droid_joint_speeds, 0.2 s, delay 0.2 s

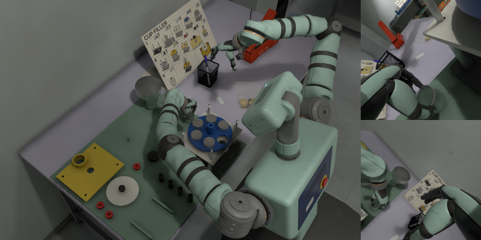R joints 151 93 -104 123 -111 90 -147, 475 -240 1096, 0 0 -100, 100 0 0, 81, tips 13 -10 103, 18 89 104, 3 90 105. L joints 104 12 -89 49 138 -55 -31, 568 -158 800, 0 0 -100, 0 100 0, 25, tips 13 -12 105, 13 -63 105, 6 -36 60. Torso joints 148. Base. Camera -29 643 1993, 40 -49 -78, -78 -62 -1

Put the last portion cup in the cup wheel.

[0.00, 0.00, 0.00, 0.00, 0.00, 0.00, 0.00, 0.00, 0.000, 0.000, 0.000, 0.000, 0.000, 0.000, 0.000, 0.000, 0.000, 0.28, 0.24, 0.10, 0.33, 0.03, -0.17, 0.35, 0.87, 0.000, 0.000, 0.000, 0.000, 0.000, 0.000, 0.000, 0.000, -0.007, 0.000, 0.000, 0.000, 0.00]
